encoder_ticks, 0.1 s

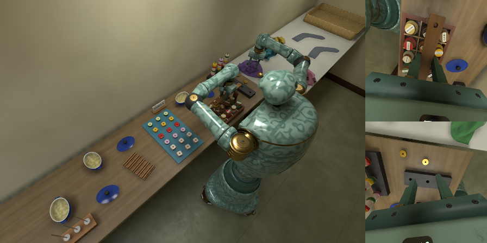R joints 92 77 -75 92 132 -124 -53, 446 -498 1045, 0 0 -100, -94 -35 0, 44. L joints 100 1 -81 97 136 -123 49, 378 -67 1064, 0 0 -100, 100 1 0, 25. Torso joints 327. Base. Camera -40 710 1958, 41 -41 -82, -68 -73 2
3093,2927,1197,3094,3552,639,1444,44,3184,2060,1132,3147,3598,645,2607,25,327,0,0,2048

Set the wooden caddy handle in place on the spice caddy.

3095,2927,1196,3096,3553,637,1448,44,3183,2063,1133,3150,3598,646,2607,0,327,0,-4,2048
